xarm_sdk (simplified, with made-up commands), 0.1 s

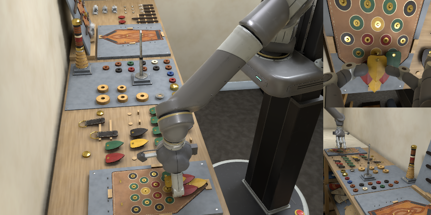R 554 278 54, -8 -11 -99, -21 -97 13, 34, tips 0 -30 158, 30 114 166, 0 27 160, -30 118 163. Base. Camera 864 953 861, -30 -75 -59, -93 36 2
arm.set_servo_cartesian([553.9, 277.7, 53.8, 172.5, 3.2, -12.9])
arm.set_gripper_position(188)
arm.move_thumb(0.0, -30.2, 158.1)
arm.move_index(30.3, 113.9, 166.0)
arm.move_middle(0.0, 26.8, 160.1)
arm.move_ring(-30.3, 118.2, 162.8)
base.move(0.0, 0.0, 0.0)

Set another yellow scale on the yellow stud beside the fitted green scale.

arm.set_servo_cartesian([553.2, 277.7, 50.1, 172.6, 3.3, -12.9])
arm.set_gripper_position(168)
arm.move_thumb(0.0, -28.6, 157.6)
arm.move_index(30.3, 120.2, 160.9)
arm.move_middle(0.0, 24.7, 159.5)
arm.move_ring(-30.3, 119.9, 162.0)
base.move(-0.1, 0.0, 0.0)
